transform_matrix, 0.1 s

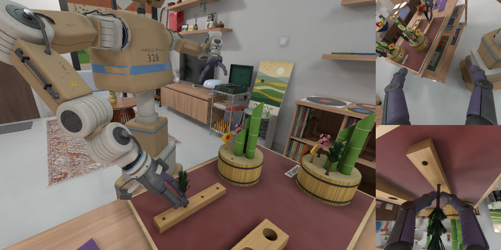R 402 -488 63, 53 36 -77, -56 83 0, 3, tips 0 -10 146, 0 9 147. L 331 141 287, 11 -75 -65, -93 15 -33, 126, tips 0 75 146, 0 -74 147. Base. Camera 525 -825 421, -30 87 -39, 95 33 2
right matrix: -0.634 -0.565 0.529 0.402 -0.437 0.825 0.358 -0.488 -0.639 -0.004 -0.769 0.063; gripper: 0.003; thumb: 0.000 -0.010 0.146; index: 0.000 0.009 0.147
left matrix: -0.347 -0.932 0.108 0.331 -0.641 0.152 -0.752 0.141 0.685 -0.330 -0.650 0.287; gripper: 0.126; thumb: 0.000 0.075 0.146; index: 0.000 -0.074 0.147
base: 0.000 0.000 0.000

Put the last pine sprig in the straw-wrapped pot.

right matrix: -0.634 -0.565 0.529 0.401 -0.437 0.825 0.359 -0.488 -0.639 -0.004 -0.769 0.063; gripper: 0.000; thumb: 0.000 -0.005 0.143; index: 0.000 0.001 0.143
left matrix: -0.347 -0.932 0.108 0.331 -0.639 0.151 -0.754 0.141 0.686 -0.330 -0.648 0.288
